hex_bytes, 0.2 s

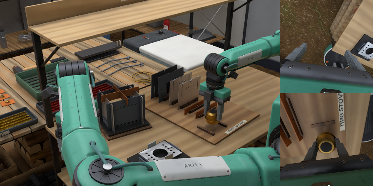R 261 747 1217, 0 100 0, 67 0 -74, 49. L -173 594 824, 0 100 0, 58 0 81, 110. Base. Camera 820, -1 47 88, 100 2 0

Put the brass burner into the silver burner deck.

6D47FF7E5800800800A3C800800800800800800000800800800
